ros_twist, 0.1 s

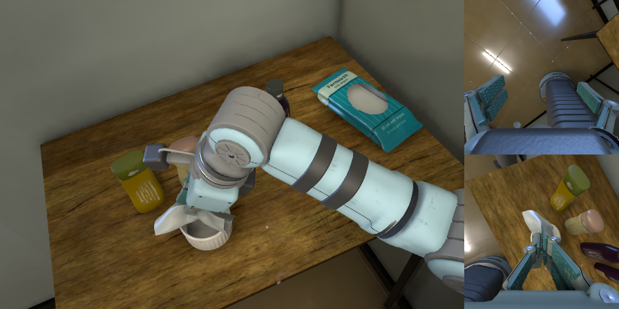R 539 -293 137, 47 -1 -88, 27 -95 15, 2. L 552 212 260, 0 0 -100, 0 -100 0, 120. Camera 312 -74 614, 34 -52 -78, -91 -39 -14

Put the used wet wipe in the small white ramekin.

right_twist: {linear: {x: 0.110, y: -0.064, z: -0.032}, angular: {x: 0.00, y: 0.00, z: -0.33}}
right_gripper: {position: 0.000}
left_twist: {linear: {x: 0.000, y: 0.000, z: 0.000}, angular: {x: 0.00, y: 0.00, z: 0.00}}
left_gripper: {position: 0.120}
